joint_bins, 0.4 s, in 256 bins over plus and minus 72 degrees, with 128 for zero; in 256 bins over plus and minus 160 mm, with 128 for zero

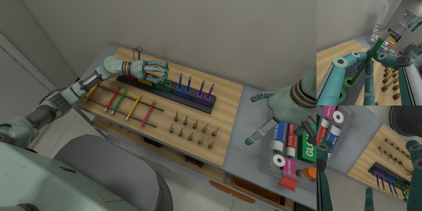R joints 108 59 -89 102 -125 130 80, 460 -348 1092, 0 0 -100, -13 99 0, 142, tips 0 -82 147, 71 41 147, -71 41 147. L joints 36 29 -36 87 -78 48 -112, 591 40 970, 36 -93 -4, -46 -22 86, 15, tips 0 17 146, 12 -7 147, -14 -8 147. Torso joints 370. Base. Camera 161 -168 1565, 40 24 -89, 45 -89 -4

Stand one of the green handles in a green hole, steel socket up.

128 128 128 128 128 128 128 255 128 128 128 128 128 128 128 128 128 127 128 128 128 128 126 128 1 128 128 128 128 128 128 128 128 128 128 128 128 128
